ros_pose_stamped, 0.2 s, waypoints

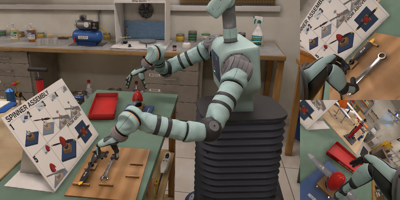R 497 -62 145, 0 -1 -100, 98 -18 0, 80, tips 13 -7 104, 18 86 105, 3 86 105. L 585 480 48, 1 0 -100, -99 11 -1, 14, tips 14 -21 90, 14 -59 91, 6 -36 62. Base. Camera 415 1499 683, 1 -93 -36, -100 -1 -1
right_pose: {position: {x: 0.4972, y: -0.0625, z: 0.1451}, orientation: {x: 0.769, y: 0.639, z: -0.001, w: 0.003}}
right_gripper: {position: 0.0799}
right_thumb: {thumb_x: 0.0126, thumb_y: -0.0068, thumb_z: 0.1044}
right_index: {index_x: 0.0179, index_y: 0.0856, index_z: 0.1054}
right_middle: {middle_x: 0.0034, middle_y: 0.0859, middle_z: 0.1053}
left_pose: {position: {x: 0.5853, y: 0.4797, z: 0.0485}, orientation: {x: -0.666, y: 0.746, z: -0.001, w: 0.004}}
left_gripper: {position: 0.0142}
left_thumb: {thumb_x: 0.0136, thumb_y: -0.0206, thumb_z: 0.0904}
left_index: {index_x: 0.0143, index_y: -0.0586, index_z: 0.0912}
left_middle: {middle_x: 0.0057, middle_y: -0.0362, middle_z: 0.0619}
base: {forward: 0.0000, left: 0.0000, turn_left: 0.000}

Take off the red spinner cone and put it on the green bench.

right_pose: {position: {x: 0.4972, y: -0.0626, z: 0.1452}, orientation: {x: 0.769, y: 0.639, z: -0.001, w: 0.001}}
right_thumb: {thumb_x: 0.0127, thumb_y: -0.0071, thumb_z: 0.1046}
right_index: {index_x: 0.0178, index_y: 0.0858, index_z: 0.1056}
left_pose: {position: {x: 0.5848, y: 0.4790, z: 0.0473}, orientation: {x: -0.663, y: 0.749, z: -0.002, w: 0.000}}
left_index: {index_x: 0.0141, index_y: -0.0589, index_z: 0.0916}
left_middle: {middle_x: 0.0056, middle_y: -0.0362, middle_z: 0.0620}
base: {forward: 0.0001, left: 0.0000, turn_left: 0.000}
